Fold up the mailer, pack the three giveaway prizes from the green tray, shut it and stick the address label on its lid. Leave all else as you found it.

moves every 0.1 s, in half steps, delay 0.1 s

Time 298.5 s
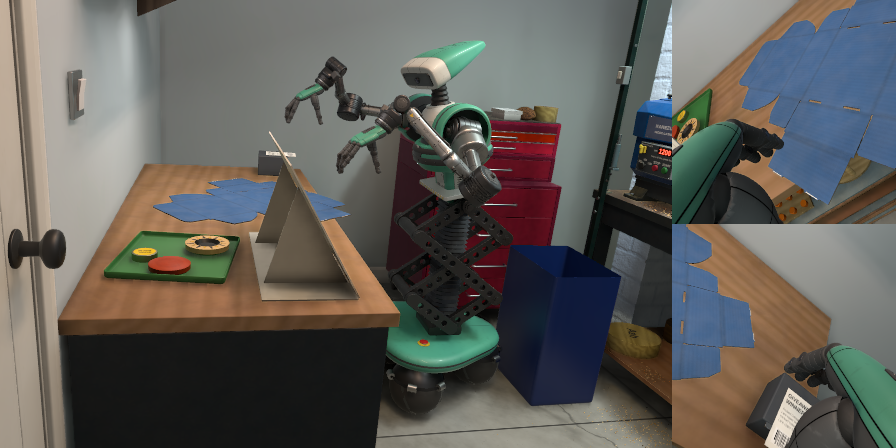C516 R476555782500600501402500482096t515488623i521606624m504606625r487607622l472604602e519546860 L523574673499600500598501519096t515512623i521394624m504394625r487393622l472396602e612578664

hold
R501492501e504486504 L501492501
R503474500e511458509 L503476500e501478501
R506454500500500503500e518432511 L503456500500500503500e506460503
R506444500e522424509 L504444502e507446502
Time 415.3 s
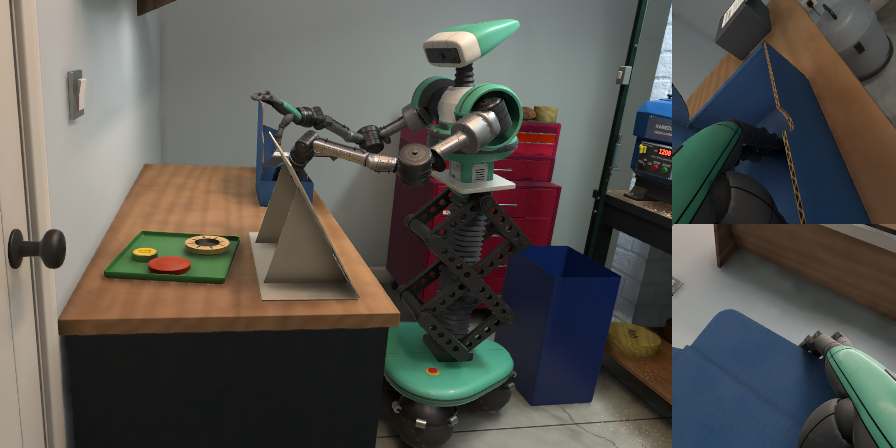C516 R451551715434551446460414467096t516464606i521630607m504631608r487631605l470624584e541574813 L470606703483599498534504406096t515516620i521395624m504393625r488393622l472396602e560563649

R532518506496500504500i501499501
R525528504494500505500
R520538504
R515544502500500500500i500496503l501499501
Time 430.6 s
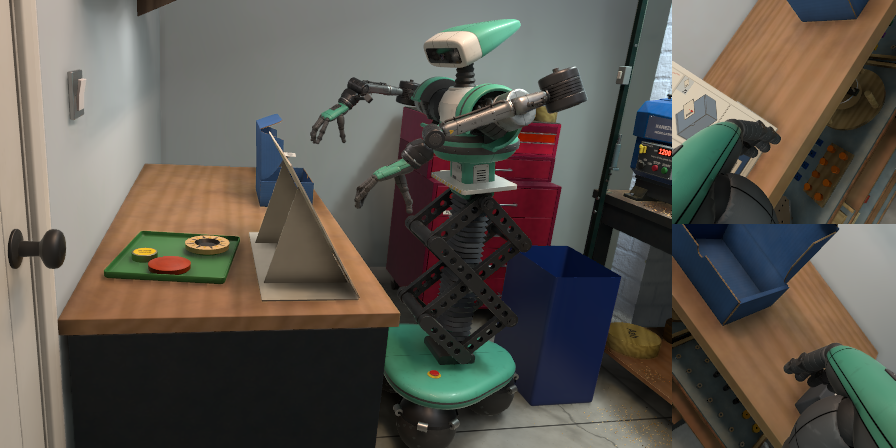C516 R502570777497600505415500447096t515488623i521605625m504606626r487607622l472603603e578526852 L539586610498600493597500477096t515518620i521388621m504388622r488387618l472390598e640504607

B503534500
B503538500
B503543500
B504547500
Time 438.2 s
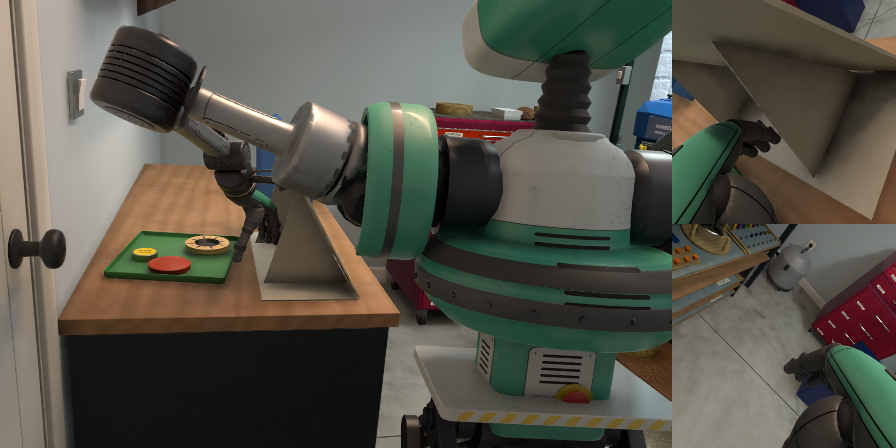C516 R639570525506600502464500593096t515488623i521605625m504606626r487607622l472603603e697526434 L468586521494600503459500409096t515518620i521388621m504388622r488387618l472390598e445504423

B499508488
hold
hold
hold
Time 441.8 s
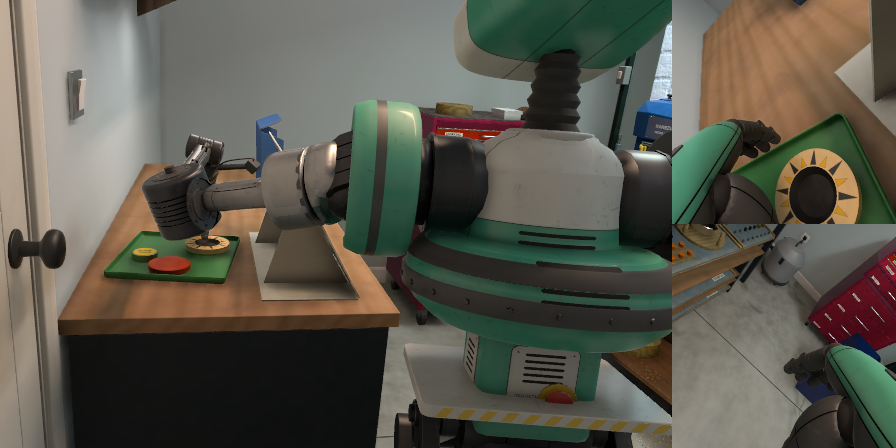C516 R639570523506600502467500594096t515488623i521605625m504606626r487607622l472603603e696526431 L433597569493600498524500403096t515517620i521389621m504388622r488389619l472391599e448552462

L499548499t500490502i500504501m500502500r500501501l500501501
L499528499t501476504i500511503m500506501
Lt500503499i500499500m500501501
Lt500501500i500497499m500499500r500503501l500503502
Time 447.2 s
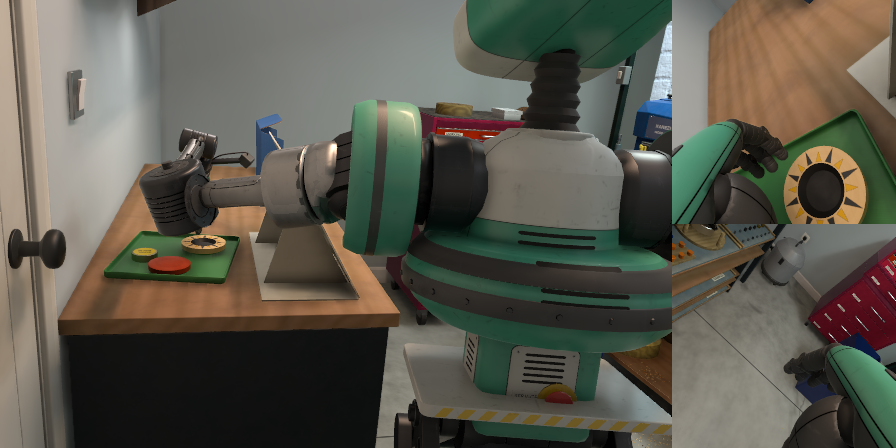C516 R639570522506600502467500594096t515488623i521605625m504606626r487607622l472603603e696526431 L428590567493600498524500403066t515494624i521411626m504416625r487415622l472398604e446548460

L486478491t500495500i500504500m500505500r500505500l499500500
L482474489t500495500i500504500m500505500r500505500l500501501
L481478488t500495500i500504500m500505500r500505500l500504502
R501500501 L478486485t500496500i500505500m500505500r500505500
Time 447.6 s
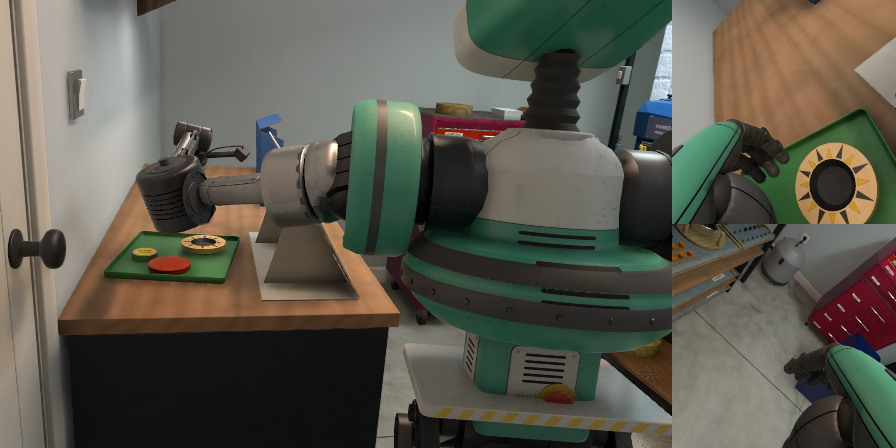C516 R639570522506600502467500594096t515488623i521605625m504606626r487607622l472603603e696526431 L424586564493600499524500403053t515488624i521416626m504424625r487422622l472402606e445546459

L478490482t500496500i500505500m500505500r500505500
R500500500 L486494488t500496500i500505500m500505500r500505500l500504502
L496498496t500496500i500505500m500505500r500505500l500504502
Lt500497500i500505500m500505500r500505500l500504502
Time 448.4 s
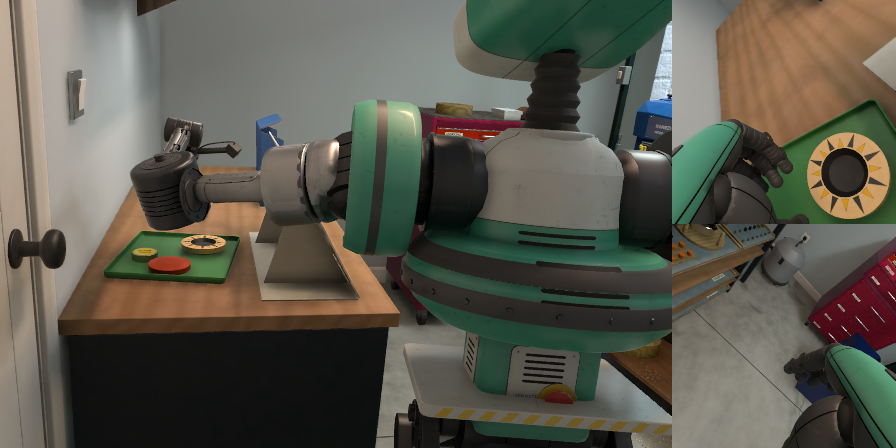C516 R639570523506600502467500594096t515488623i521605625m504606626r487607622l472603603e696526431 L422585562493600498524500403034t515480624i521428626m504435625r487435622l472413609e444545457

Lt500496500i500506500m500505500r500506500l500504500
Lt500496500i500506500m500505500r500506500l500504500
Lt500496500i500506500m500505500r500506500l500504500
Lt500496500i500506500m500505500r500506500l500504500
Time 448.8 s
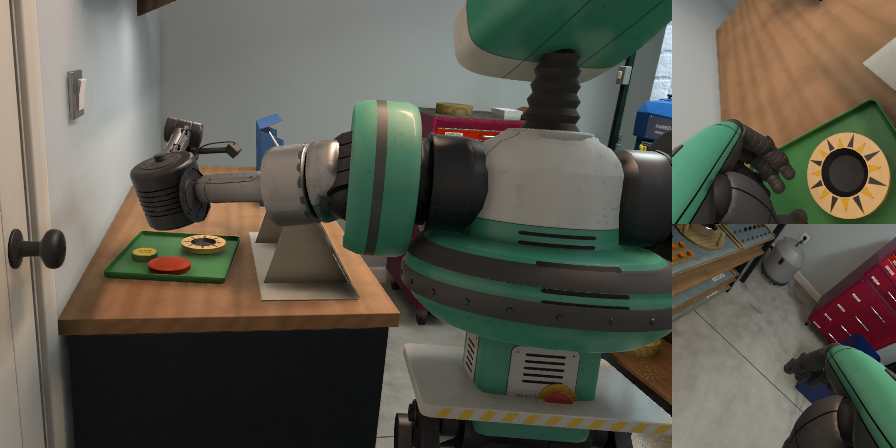C516 R639570523506600502467500594096t515488623i521605625m504606626r487607622l472603603e696526431 L422585562493600498524500403021t515475624i521436626m504442625r487443622l472419609e444545457

Lt500496500i500506500m500505500r500506500l500504500
Lt500495500i500506500m500505500r500505500l500504500
Lt500495500i500506500m500505500l500504500
Lt500495500i500506500l500504500
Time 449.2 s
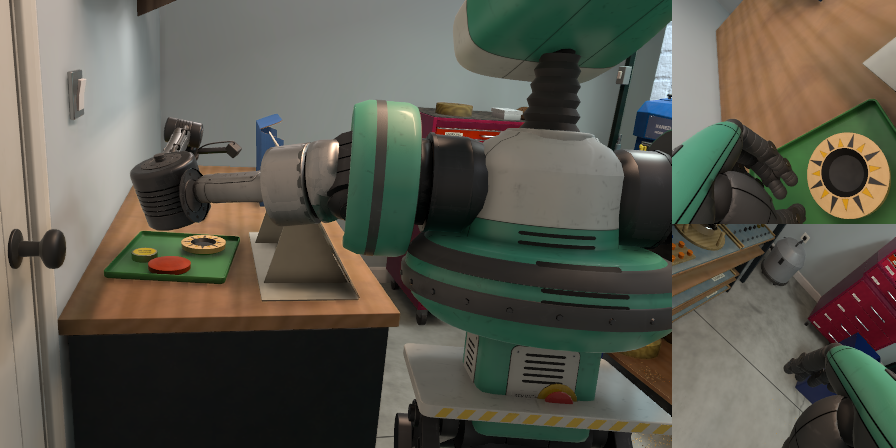C516 R639570523506600502467500594096t515488623i521605625m504606626r487607622l472603603e696526431 L422585562493600498524500403009t515470624i521444626m504448626r487449622l472424609e444545457

Lt500495500i500506500l500504500
Lt499495500i500505500l500504500
L500500500500498500500i500499500m500493500r500493500l500512500
L508512506500490500500t500504500i500486501m500487500r500491499l500507500
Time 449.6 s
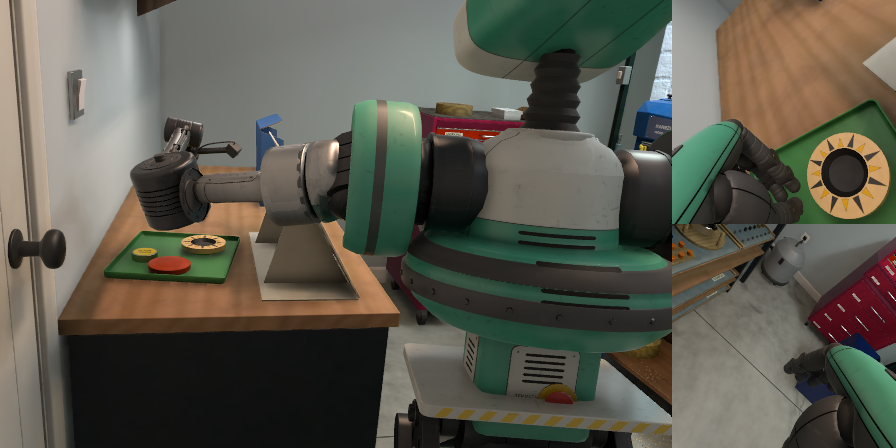C516 R639570523506600502467500594096t515488623i521605625m504606626r487607622l472603603e696526431 L422585562493600498524500403002t515465624i521448626m504448625r487448622l472430610e444545457

L519528512500478500500t500511500i500485500m500483500r500488500l501498500
L528542518500476500500t500516500i500481499m500482500r500486500l501489500
L530548518500478500500t500517500i500482498m500482500r500484500l500486500
L528546515500486500500t500518500i500481499m500482500r500482500l500483500
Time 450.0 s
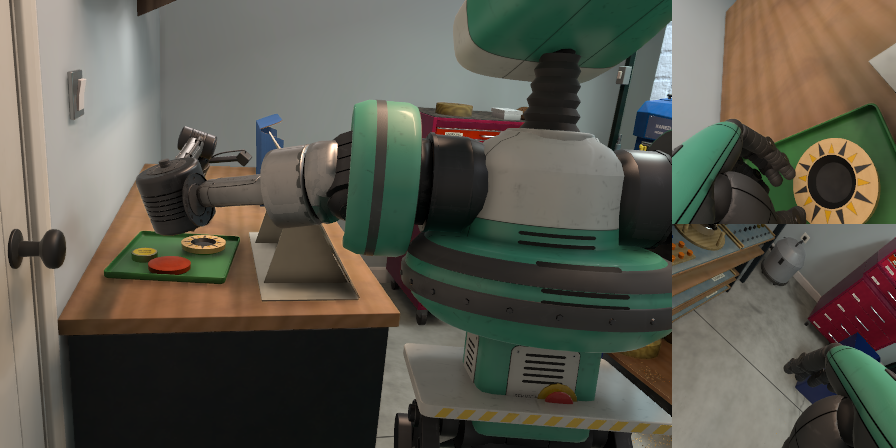C516 R639570523506600502467500594096t515488623i521605625m504606626r487607622l472603603e696526431 L428594566494600497540500408043t515482625i521424626m504423625r487428622l472422610e446549460

L525544512t500518500i500481500m500483500r500479500l500484498
L517540509t500519500i500482500m500483500r500478500l500486497
L511538506t500518500i500483500m500483500r500482499l501489496
L507536502t500518497i501481497m500482499r500484499l499484492
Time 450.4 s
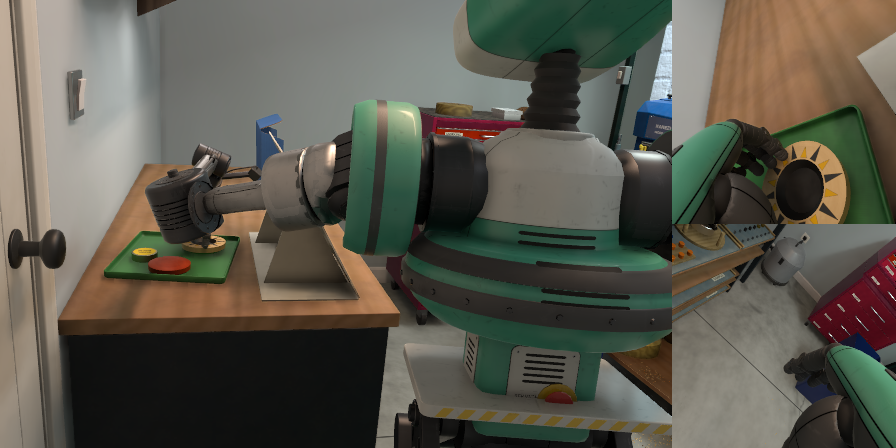C516 R639570522506600502467500594096t515488623i521605625m504606626r487607622l472603603e696526431 L431601568494600498541501409091t515506625i520399626m504400625r487402621l473404606e448552462

L506540500t501519493i501479492m500479495r500482496l499484490
L499522501t500516492i501479488m500481492r500484494l499483489
Lt499512492i500483488m500485491r500487494
Lt500506496i500493494m500495496
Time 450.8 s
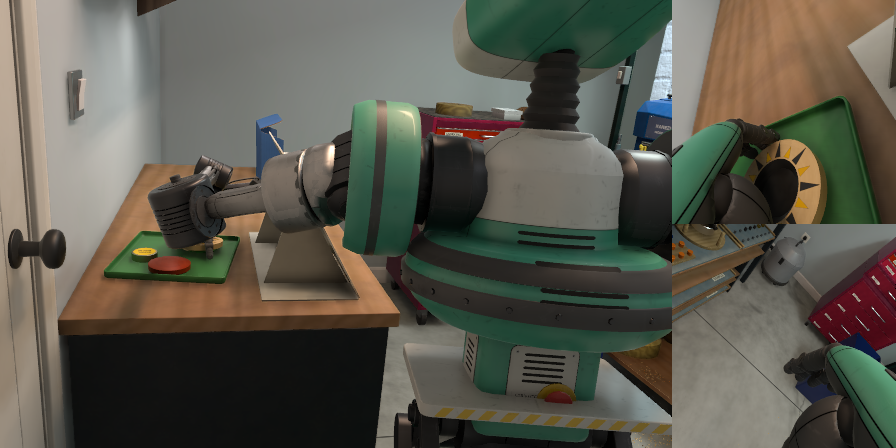C516 R639570523506600502467500594096t515488623i521605625m504606626r487607622l472603603e696526431 L431605568494600497541500409096t515524617i521379617m504380618r487385616l472386595e449554462

L501498499t500501499i500503500m500501500
Lm500503502
R500500500 Li500504502m500502501
Lt500499501i500504502m500503502r500502502l500502502
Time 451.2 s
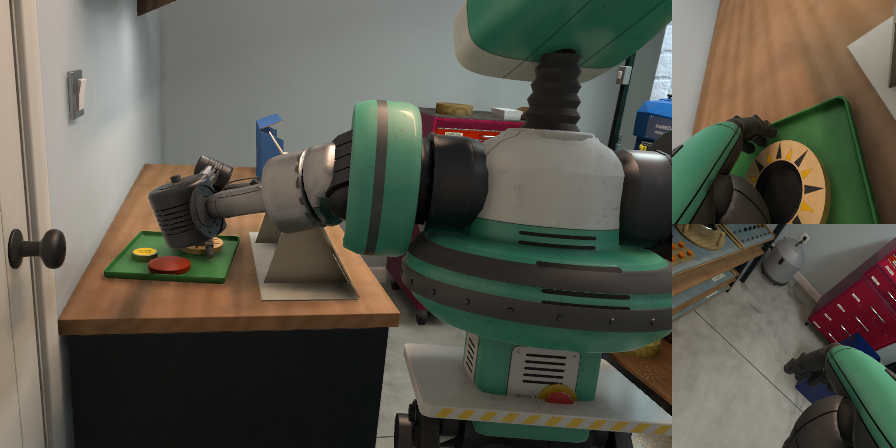C516 R639570523506600502467500594096t515488623i521605625m504606626r487607622l472603603e696526431 L431605568494600497541500409096t515524616i521381616m504381618r487382615l472385594e449554462

L502498493497500500500t500497502i500501500m500501500
L505498487494500500500t500492504i500504502m500503501r500505503l500505504
Lt500499500i500501501m500503502l500502501
L503498497499500499500t500497501i500503502m500505503r500506503l500504503
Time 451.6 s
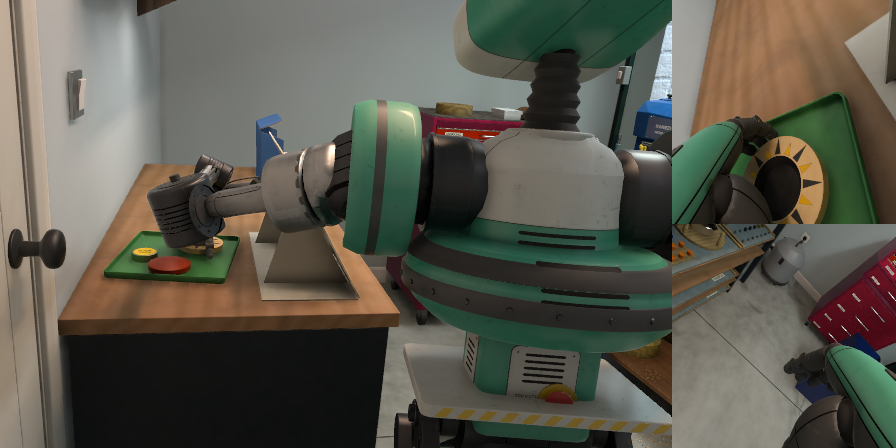C516 R639570523506600502467500594096t515488623i521605625m504606626r487607622l472603603e696526431 L432605566494600495541498409096t515519619i521385618m504384619r487386618l472389598e449553462

Lt500499501i500502502m500504503r500505503l500505504
Li500503503m500505503r500505503
Lt500498502i500504503m500505503r500505502l500504503
Lt500497502i500506504m500506503r500506501l500505503
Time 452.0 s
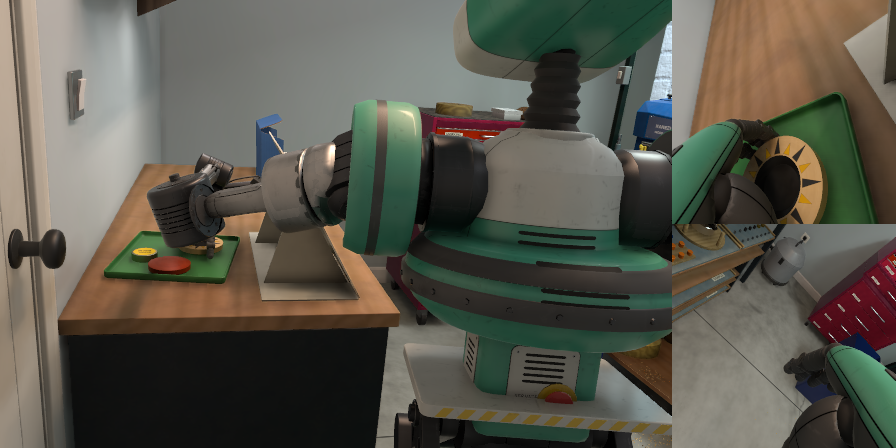C516 R639570523506600502467500594096t515488623i521605625m504606626r487607622l472603603e696526431 L432604566495600495541498409096t515518620i521388621m504388623r487393621l472394602e449553462

Lt500495503i500504502m500507503l500505503
L499504499t500494503m500507502r500506500
Lt500494502m500507501r500506500
Lt500494502m500507501r500506500l501503502
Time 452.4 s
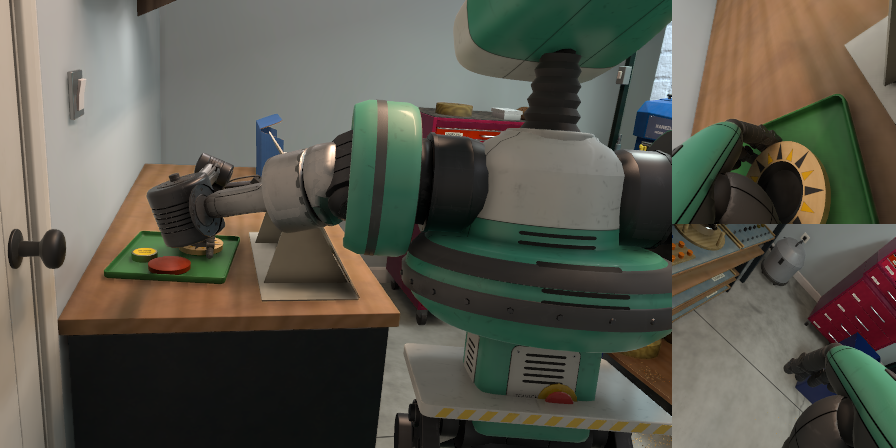C516 R639570523506600502467500594096t515488623i521605625m504606626r487607622l472603603e696526431 L432604567494600496541498409096t515512623i521391623m504391624r487399621l472399604e449553461

Lm500506501r500506500l501503502
Lt500502499m500504501r500501500
Ll500503501
Ll500505502
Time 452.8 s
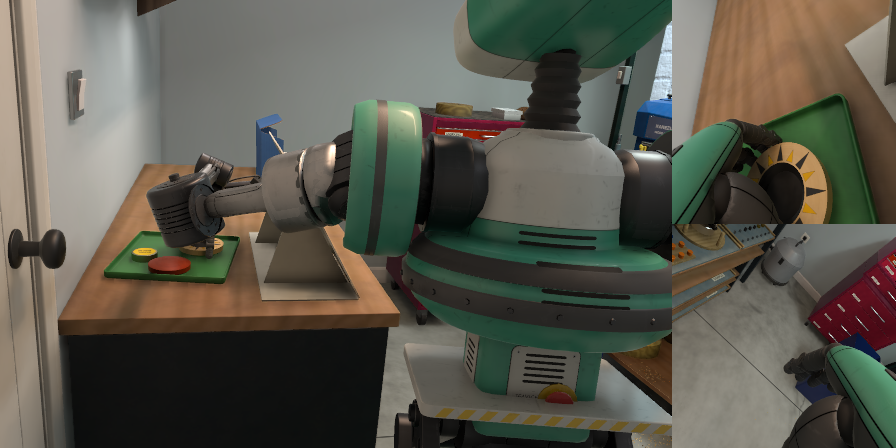C516 R639570523506600502467500594096t515488623i521605625m504606626r487607622l472603603e696526431 L432604567494600496541498409096t515512623i521391623m504392624r487402621l473404607e449553461

Ll500505502
Lt501475504i500511503m500504501r500495500l499492496
Lt502453502i499522506m500511502l499489495
Lt503439494i499530505m500516502r500497500
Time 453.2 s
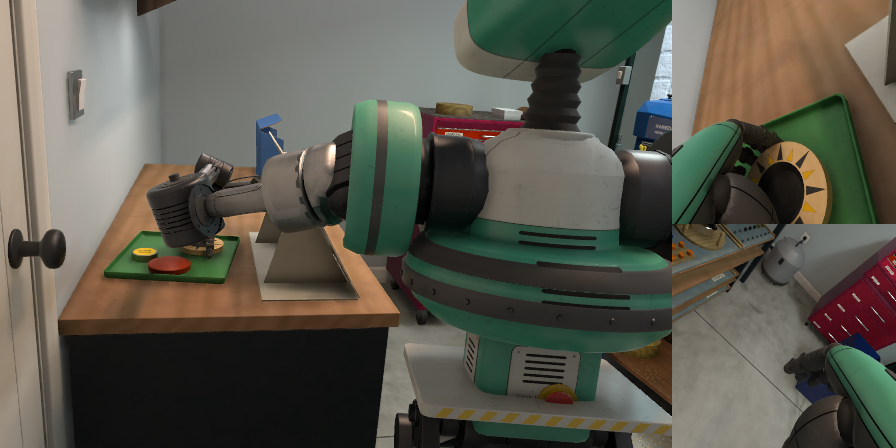C516 R639570522506600502467500594096t515488623i521605625m504606626r487607622l472603603e696526431 L432604566494600496541498409094t515503625i521393623m504394625r487397621l473404606e449553461

Lt503446493i499532505m500515501r501507502
Lt503447492i499536506m501517502r501513502l499498499
hold
Lr501511502
Lt502447492m501517501
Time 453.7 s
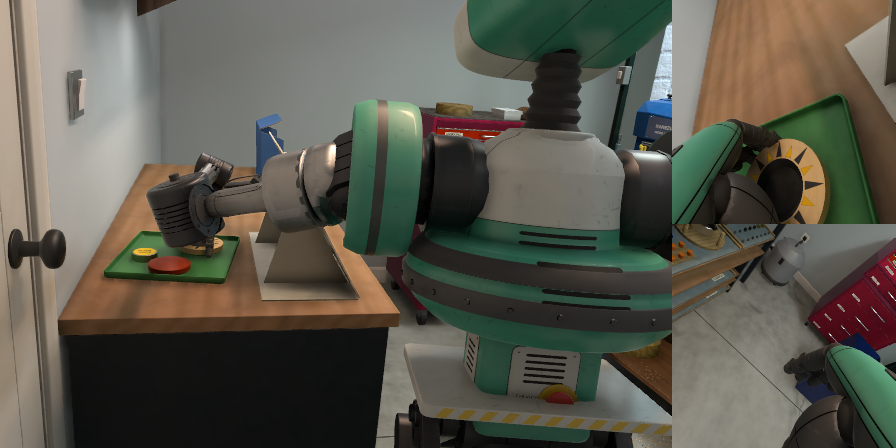C516 R639570522506600502467500594096t515488623i521605625m504606626r487607622l472603603e696526431 L432604566494600496541498409094t516502625i522392623m504394625r487399622l472401605e449553461

hold
L501506499
L501500499
L499490499
L496472498
L489454497
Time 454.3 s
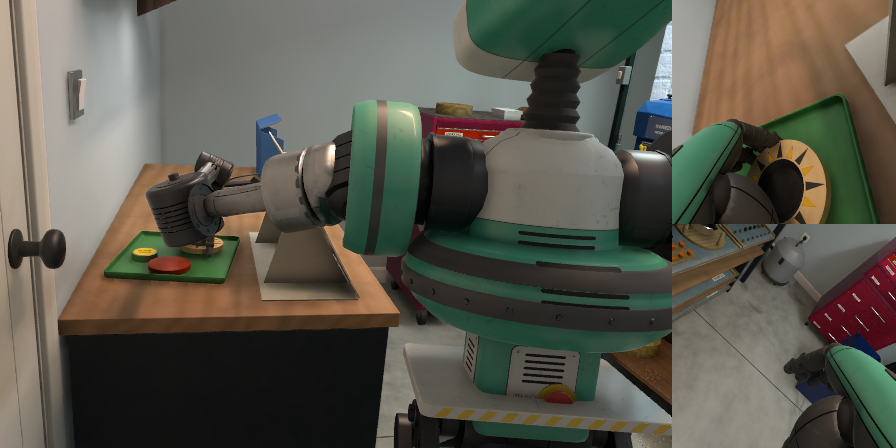C516 R639570523506600502467500594096t515488623i521605625m504606626r487607622l472603603e696526431 L432602566495600495541497409093t516502625i522393624m504395625r487399622l472401605e448552461

L480440481t500446492i498535505
L471434462
L463438445
L463446439
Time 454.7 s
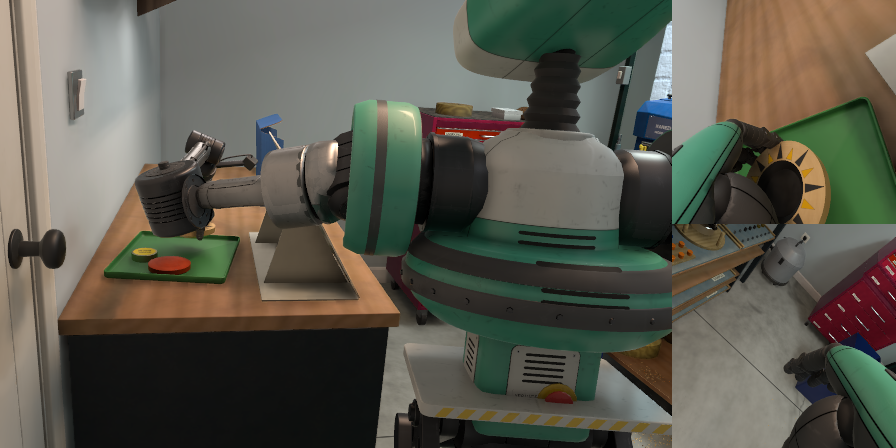C516 R639570523506600502467500594096t515488623i521605625m504606626r487607622l472603603e696526431 L426589560495600495541498409092t514502624i522395624m504396626r487400622l472401605e444546455

L476468459
L491488484
hold
hold
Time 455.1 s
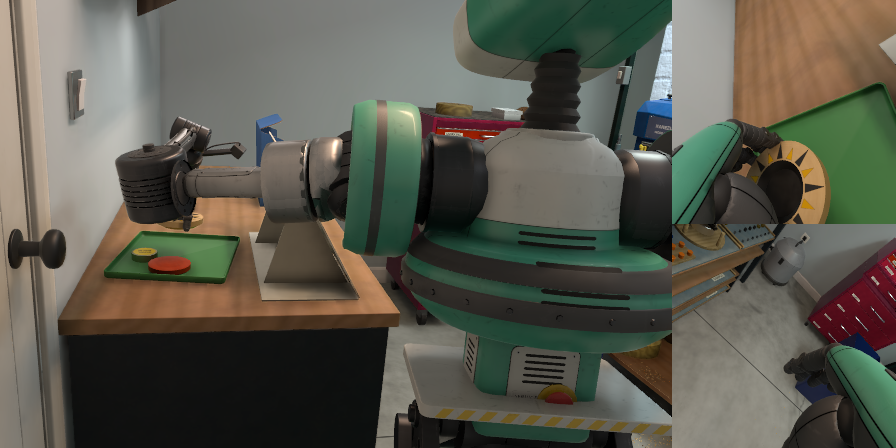C516 R639570523506600502467500594096t515488623i521605625m504606626r487607622l472603603e696526431 L423585554495600495541498409093t514503625i522394624m504396626r487400622l472401605e441541450

L500498500t503446492i497533505m501515501r502508501
hold
hold
L499498499
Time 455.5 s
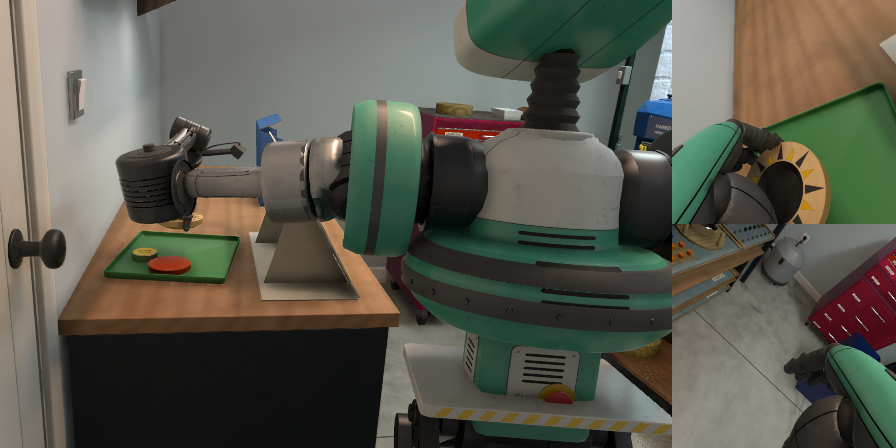C516 R639570523506600502467500594096t515488623i521605625m504606626r487607622l472603603e696526431 L423585554495600495541497409092t514503624i522394624m504396626r487400622l472401605e441541450

hold
Lt504445492i497534504m501513500r501508501
hold
hold
L517498471500516500500
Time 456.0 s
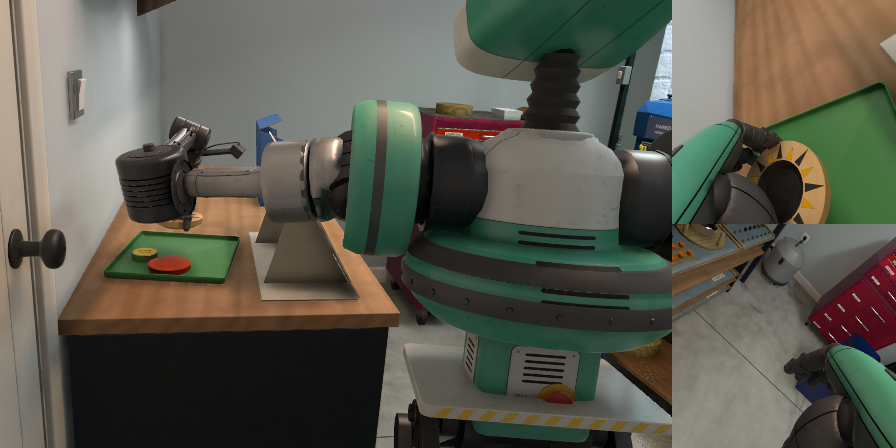C516 R639570523506600502467500594096t515488623i521605625m504606626r487607622l472603603e696526431 L423585554495600495541497409092t516502624i521395624m504396626r487400622l472401605e441541450

L534498445501530501500
L544498430501538501500
L548498428501538499500e497400435
L547500430500538497500e507410442
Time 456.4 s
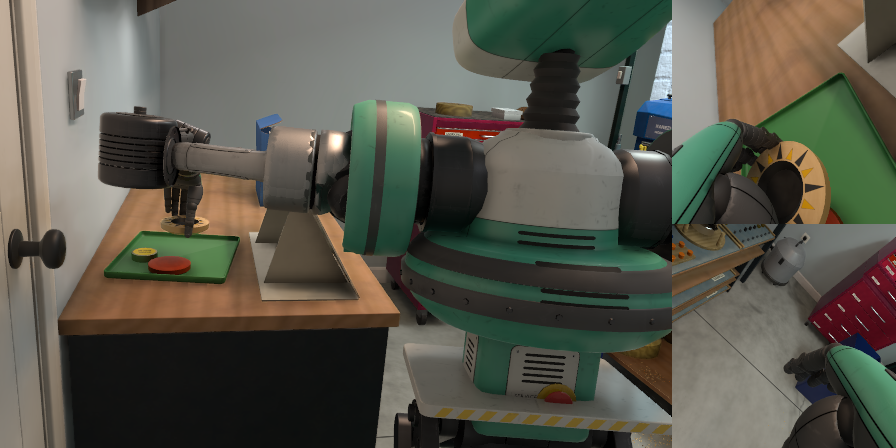C516 R639570522506600502467500594096t515488623i521605625m504606626r487607622l472603603e696526431 L432585540493600498515499401092t516502625i521395624m503396625r487400622l472401605e439523436

L543500431500538497500e512424445
L544502430500538497500
L545498431500538497500
L545498431501540499500
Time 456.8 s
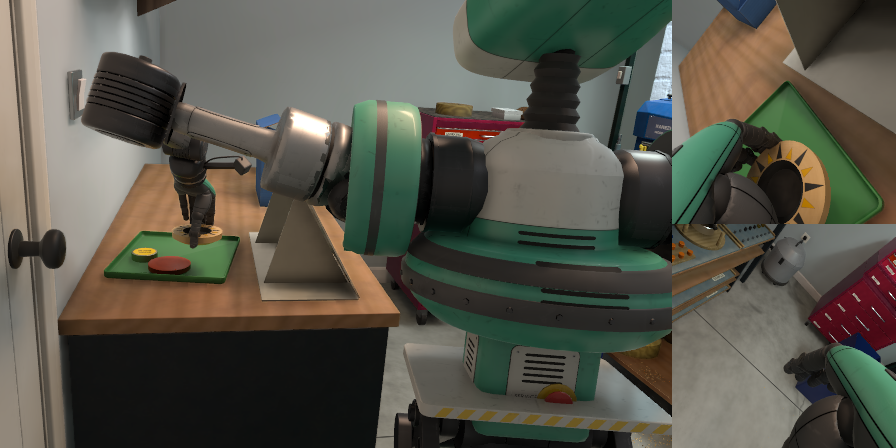C516 R639570523506600502467500594096t515488623i521605625m504606626r487607622l472603603e696526431 L439585528493600500491499400091t516502624i521395624m503396625r487400622l472401605e442509425

L545498431501540499500
L544498430500538497500
L541498435500536497500
L527498459500524497500
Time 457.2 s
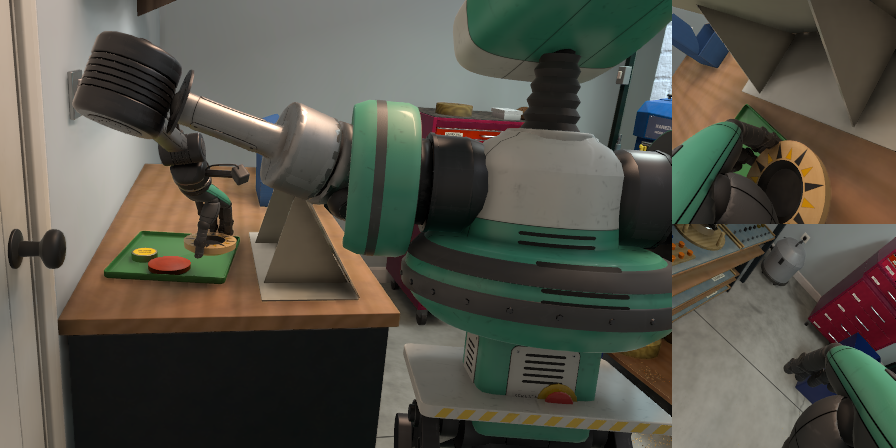C516 R639570523506600502467500594096t515488623i521605625m504606626r487607622l472603603e696526431 L448585514493600503465500406092t516502625i521395624m503396625r487400622l472401605e445506413

hold
hold
Lt501446492r502508501
hold
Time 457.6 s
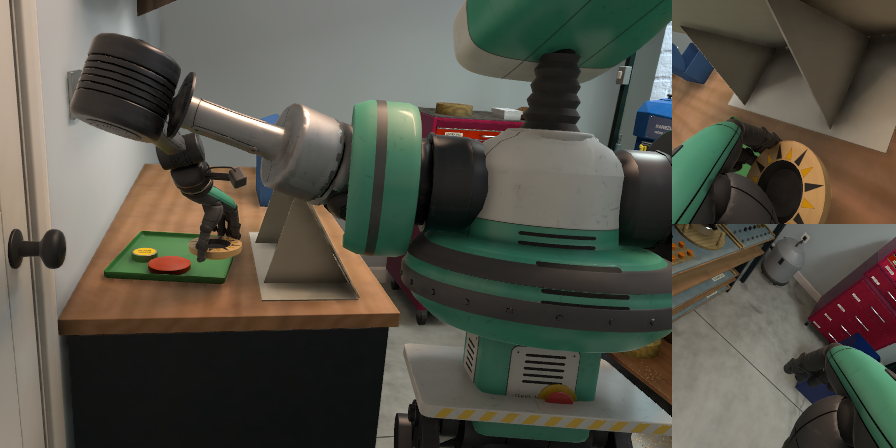C516 R639570523506600502467500594096t515488623i521605625m504606626r487607622l472603603e696526431 L449585512494600503461500408092t515502624i521395624m503396625r487400622l472401605e445507412

hold
B500499501
B501496506
B501492512
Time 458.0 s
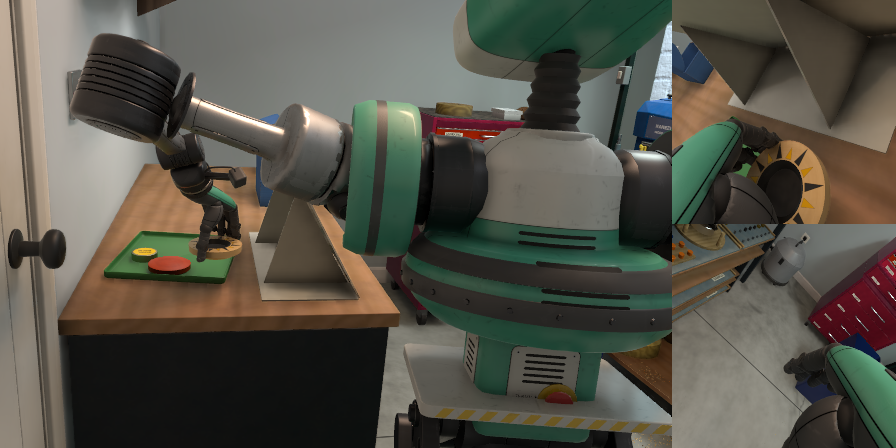C516 R639570523506600502467500594096t515488623i521605625m504606626r487607622l472603603e696526432 L449585512494600503462500408092t515502625i521395624m503396625r487400622l472401605e446507411

B502487519
L504498499 B503482525
B504477532
B505474538
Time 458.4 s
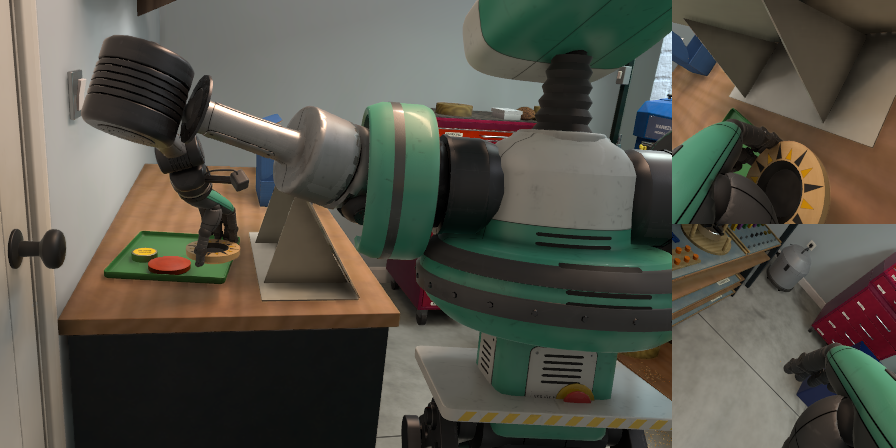C516 R639570529506600503460500592096t515488623i521605625m504606626r487607622l472603603e702526442 L450585504494600502468500405092t515502624i521395624m503396625r487400622l472401605e453507404

B506470544
B507466549
B507462555
B508459560
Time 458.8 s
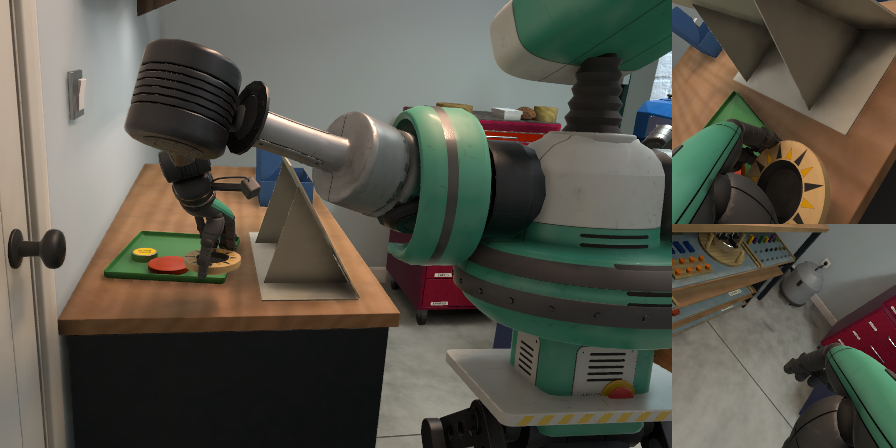C516 R636570542506600504446500584096t515488623i521605625m504606626r487607622l472603603e711526463 L454585488494600501484500401091t515502624i521395624m503396625r487400622l472401605e470507391

B509455565
B511452569
B511449574
B512447577
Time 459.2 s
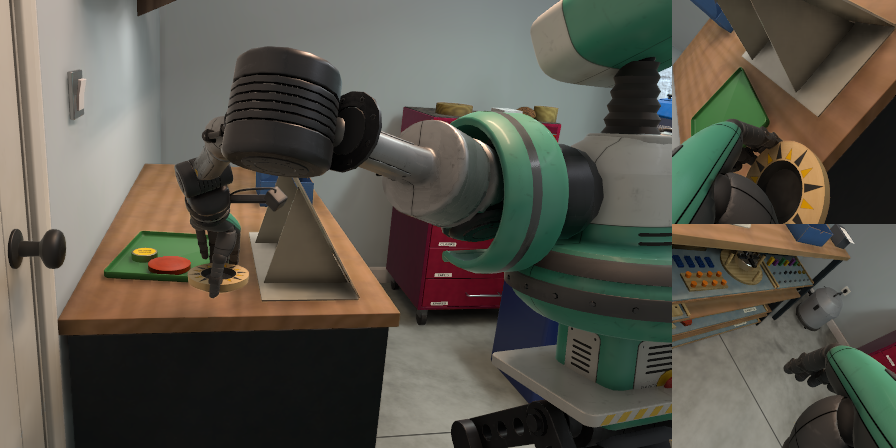C516 R631570556505600505432500573096t515488623i521605625m504606626r487607622l472603603e719526495 L461585471493600500502500400092t515502625i521395624m503396625r487400622l472401605e497507377

B512445580
B513444583
B514442585
B514441587
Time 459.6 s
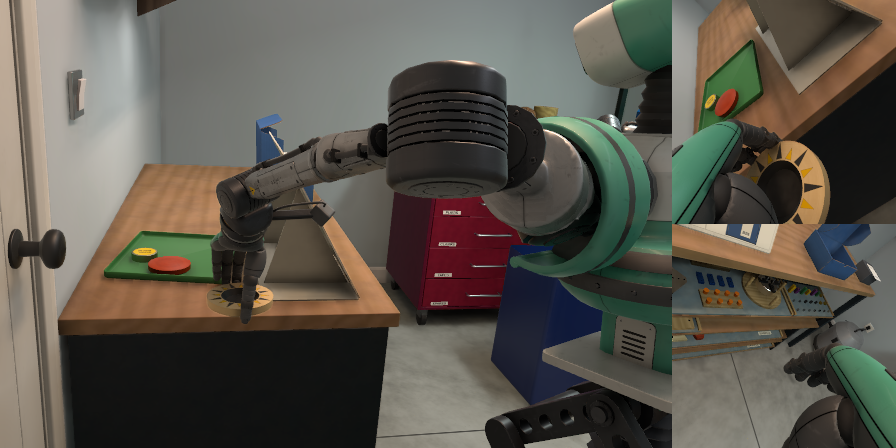C516 R620570573504600506417500555096t515488623i521605625m504606626r487607622l472603603e720526535 L475585450494600499525500403091t515502624i521395624m503396625r487400622l472401605e532507368

B514440588
B514439589
B514438589
B514439589
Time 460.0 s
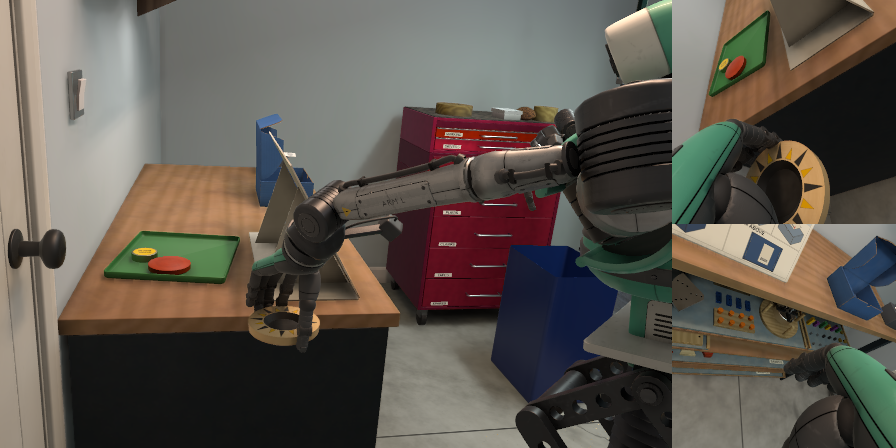C516 R604570588502600506405500532096t515488623i521605625m504606626r487607622l472603603e710526577 L495585432494600497549500413092t515502625i521395624m503396625r487400622l472401605e572507367

B514440588
B514441587
B514442586
B513443584
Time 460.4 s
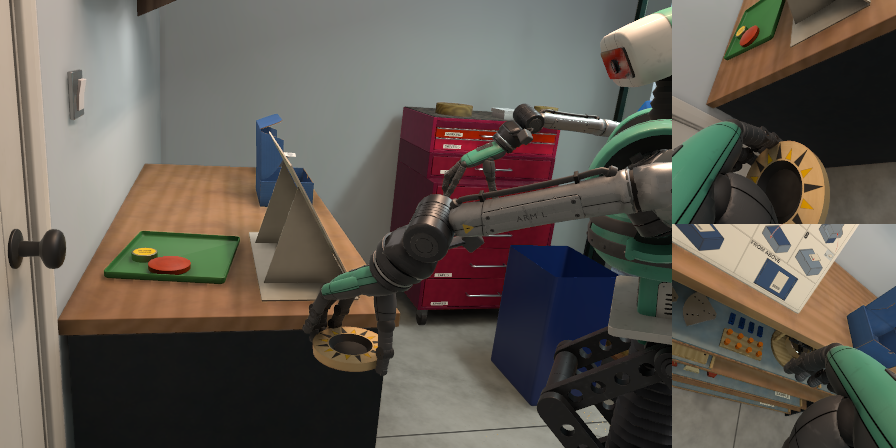C516 R584570599501600507400500507096t515488623i521605625m504606626r487607622l472603603e690526614 L519585421495600496569500428092t514502624i521395624m503396625r487400622l472401605e609507377

B512445580
B512447577
B511449574
B510452570
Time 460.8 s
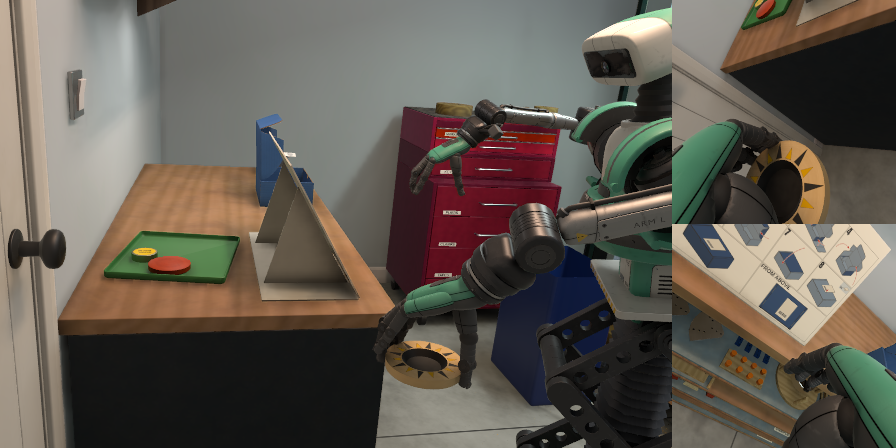C516 R566570604499600507401500485096t515488623i521605625m504606626r487607622l472603603e666526643 L542585415496600494584500446092t515502625i521395624m503396625r487400622l472401605e640507393

Li498535504m502514501 B509455565
B509458561
B508462556
L499500499 B507466550
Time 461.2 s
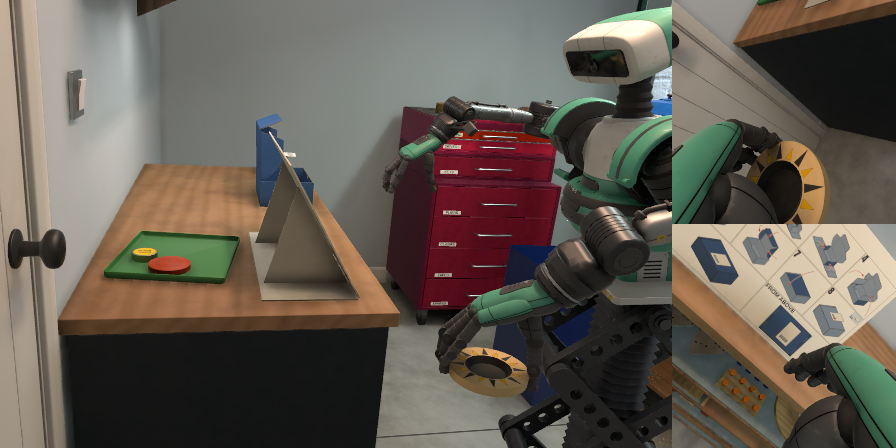C516 R550570605498600506406500467096t515488623i521605625m504606626r487607622l472603603e642526661 L560585415497600494592500461092t514502624i521395624m504396625r487400622l472401605e661507410

B506469544
B505473539
B504477533
B503482526
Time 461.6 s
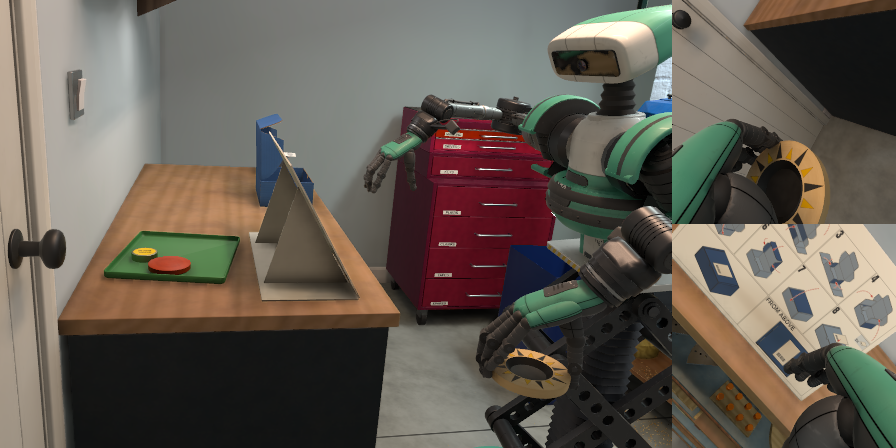C516 R540570604497600506410500456096t515488623i521605625m504606626r487607622l472603603e624526670 L572585416498600494596500472091t515502624i521395624m504396626r487400622l472401605e672507423

B502486519
B501491513
B501496507
hold
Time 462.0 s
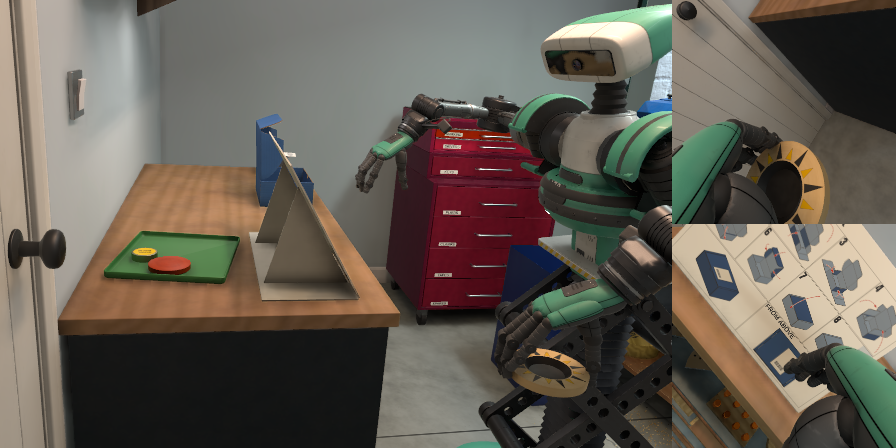C516 R536570603497600506412500453096t515488623i521605625m504606626r487607622l472603603e618526673 L577585417498600493597500477092t515502625i522395624m504396626r487400622l472401605e676507428

hold
hold
hold
hold
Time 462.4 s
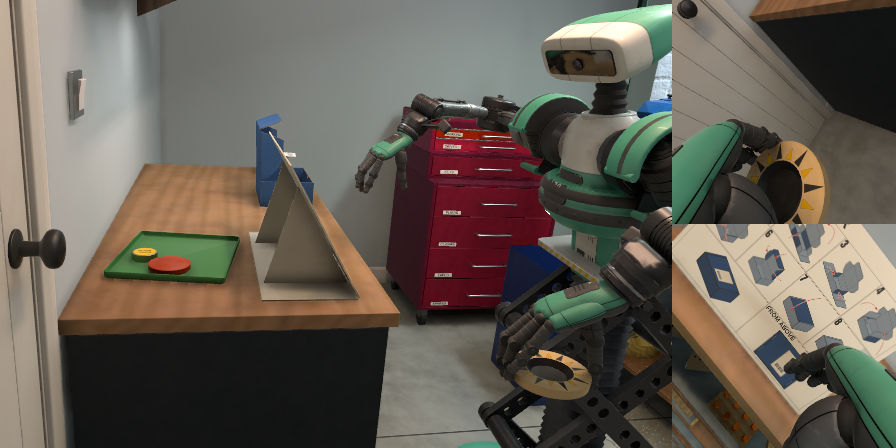C516 R537570602497600506412500453096t515488623i521605625m504606626r487607622l472603603e618526673 L577585417498600494597500476091t514502624i522395624m504396626r487400622l472401605e676507428

hold
Lt504446492i497534504 B500496500
B500491500
B501484500
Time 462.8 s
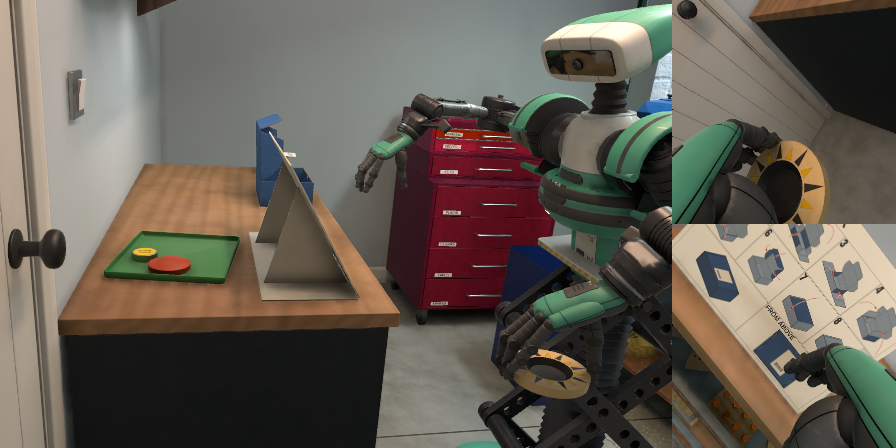C516 R536570603497600506412500453096t515488623i521605625m504606626r487607622l472603603e618526674 L576585418498600494597500476092t516502625i521394624m504396626r487400622l472401605e676507430

B501478500
B501472500
B501467500
B501461501
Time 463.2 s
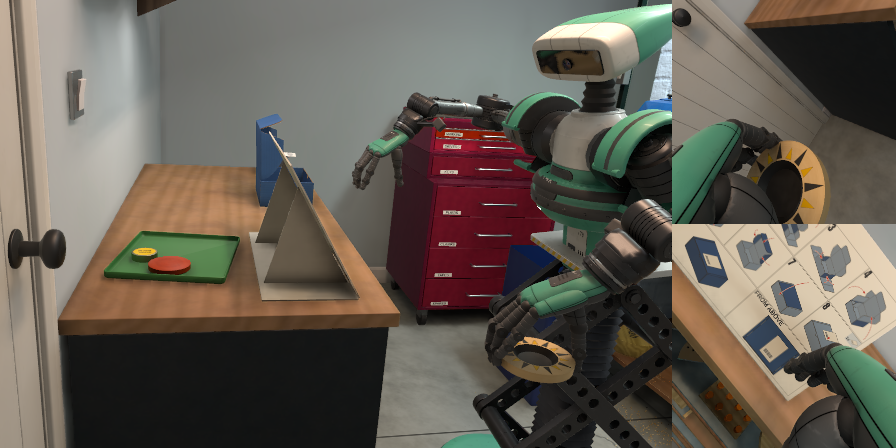C516 R534570615497600506412500453096t515488623i521605625m504606626r487607622l472603603e616526685 L574585429498600494597500476092t516502624i521395624m504396626r487400622l472401605e674507441

B501456501
B501452501
B502448500
Lt501446492i498536504 B502444500
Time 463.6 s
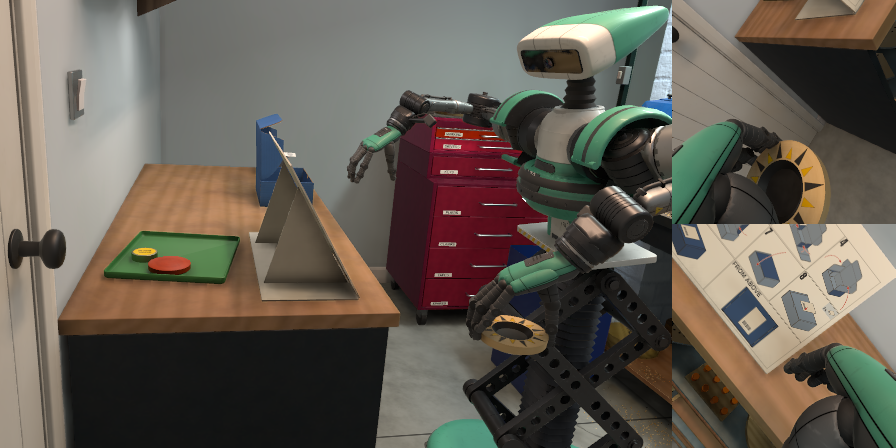C516 R531570637497600506412500452096t515488623i521605625m504606626r487607622l472603603e612526704 L571585451498600494597500477092t517502624i521395624m504396626r487400622l472401605e671507460

B502441500
B502438501
B502436501
B502434500
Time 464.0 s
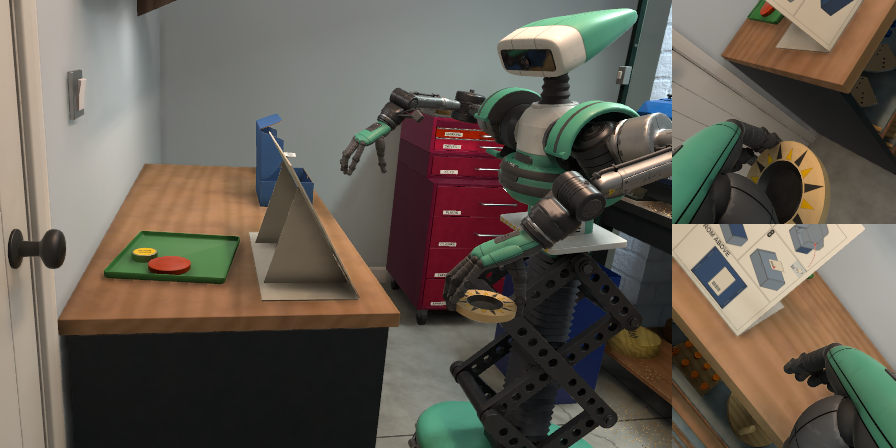C516 R526570659497600506412500452096t515488623i521605625m504606626r487607622l472603603e608526729 L567585473498600494597500477092t515502624i521395624m504396626r487400622l472401605e667507485

B502433500
B502432501
B502433501
B502433500
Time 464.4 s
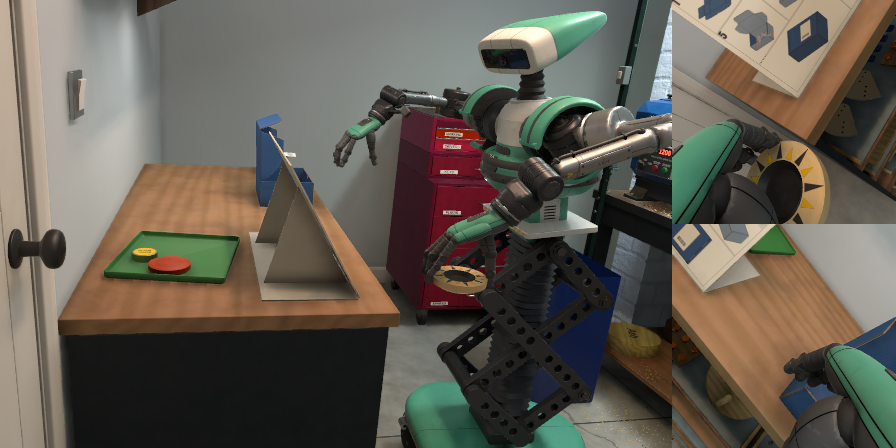C516 R521570686497600506412500452096t515488623i521605625m504606626r487607622l472603603e603526757 L562585501498600494597500477091t515502624i521395624m504396626r487400622l472401605e662507513

B502434500
B502436501
B502439501
B502442500
